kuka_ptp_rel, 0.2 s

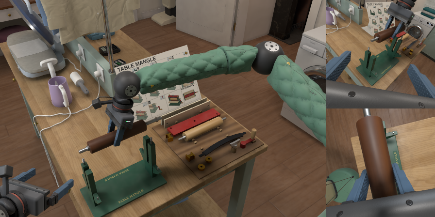R joints 106 13 -95 90 -71 69 -12, 753 224 278, 2 34 -94, 100 -5 0, 43. L joints -45 83 62 119 -47 49 -40, 629 472 364, 53 -76 -37, -82 -58 0, 110. Torso joints 686. Base. Camera 1 536 1032, 65 -45 -62, -58 -81 -1

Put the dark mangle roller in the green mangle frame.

R: PTP_REL {A1 -1.74, A2 -0.40, A3 -1.19, A4 0.51, A5 -1.89, A6 -1.86, A7 0.59}
R: GRIP(33.4)
L: PTP_REL {A1 -0.02, A2 0.01, A3 0.00, A4 0.08, A5 -0.08, A6 -0.07, A7 0.06}
